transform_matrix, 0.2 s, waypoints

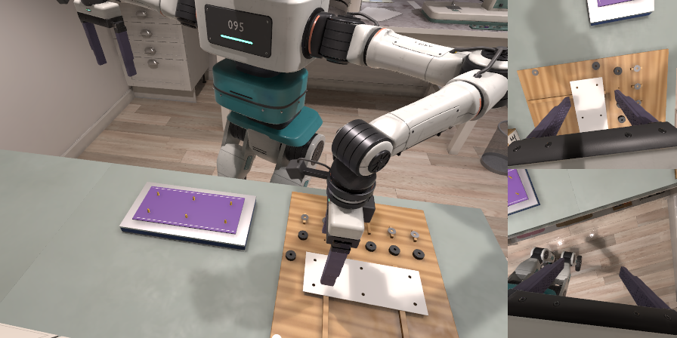R 299 -329 230, 0 0 -100, 0 -100 0, 128. L 422 417 79, 0 0 -100, -92 -40 0, 102. Base. Camera 766 479 587, -61 -42 -67, -57 82 0
right matrix: 1.000 -0.001 0.001 0.299 -0.001 -1.000 0.002 -0.329 0.001 -0.002 -1.000 0.230; gripper: 0.128
left matrix: 0.397 -0.918 0.002 0.422 -0.918 -0.397 -0.005 0.417 0.005 0.000 -1.000 0.079; gripper: 0.102
base: 0.000 0.000 0.000

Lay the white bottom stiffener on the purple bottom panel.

right matrix: 1.000 -0.001 0.000 0.299 -0.001 -1.000 0.001 -0.330 0.000 -0.001 -1.000 0.230
left matrix: 0.393 -0.919 0.000 0.416 -0.919 -0.393 -0.001 0.458 0.001 0.000 -1.000 0.070
